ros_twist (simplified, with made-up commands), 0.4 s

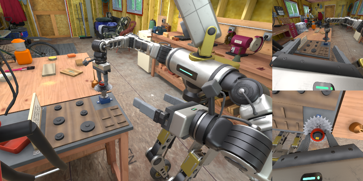R 375 -370 133, 0 0 -100, 32 -95 0, 53. L 374 155 324, 23 -97 -7, -94 -20 -27, 110. Base. Camera 573 421 549, -41 -76 -51, -89 46 2

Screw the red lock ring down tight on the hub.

right_twist: {linear: {x: 0.001, y: 0.002, z: 0.000}, angular: {x: -0.01, y: 0.00, z: 2.18}}
right_gripper: {position: 0.053}
left_twist: {linear: {x: 0.000, y: 0.000, z: 0.000}, angular: {x: 0.00, y: 0.00, z: 0.00}}
left_gripper: {position: 0.110}
cmd_vel: {linear: {x: 0.000, y: 0.000}, angular: {z: 0.000}}
